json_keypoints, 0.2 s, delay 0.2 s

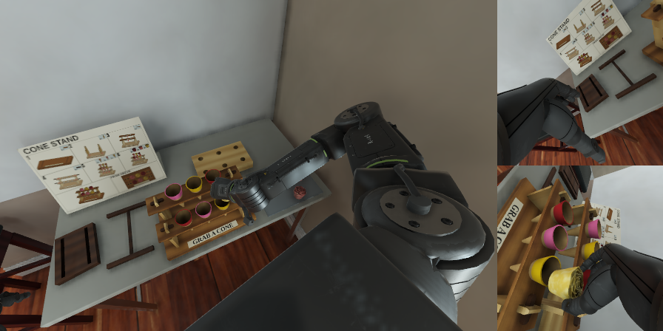R 434 -164 213, 44 -35 -82, 62 78 0, 32, tips 13 8 104, 12 69 105, 5 36 59, -8 34 52, -18 33 47. L 377 350 262, 0 0 -100, -100 0 0, 81, tips 13 10 103, 18 -89 104, 3 -89 105, -11 -90 102, -24 -88 86. Base. Head -34 52. Camera 115 -42 774, 51 -35 -78, -57 -82 0
{"right": {"points": [380.3, -121.4, 312.0, 417.3, -184.3, 213.2, 449.8, -143.2, 213.2], "thumb": [12.6, 7.6, 104.4], "index": [12.4, 69.0, 105.4], "middle": [5.4, 36.2, 58.7], "ring": [-8.1, 34.1, 52.3], "little": [-17.9, 33.3, 47.3]}, "left": {"points": [377.2, 349.6, 381.9, 326.6, 349.5, 262.1, 427.2, 349.5, 261.8], "thumb": [12.6, 10.3, 103.3], "index": [17.7, -89.0, 104.3], "middle": [3.4, -89.5, 105.3], "ring": [-10.6, -90.1, 102.1], "little": [-23.7, -87.8, 85.8]}, "base": [0.0, 0.0, 0.000], "head": [-0.602, 0.899]}

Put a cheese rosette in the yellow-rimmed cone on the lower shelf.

{"right": {"points": [384.0, -104.2, 306.4, 425.9, -161.1, 207.5, 449.4, -131.4, 207.7], "thumb": [12.5, 11.5, 104.3], "index": [12.9, 65.5, 105.3], "middle": [5.4, 36.2, 59.0], "ring": [-8.9, 34.1, 53.1], "little": [-17.2, 33.2, 47.6]}, "left": {"points": [377.0, 349.7, 382.0, 326.4, 349.6, 262.1, 427.0, 349.6, 261.8]}, "base": [-0.1, 0.0, 0.000], "head": [-0.599, 0.900]}
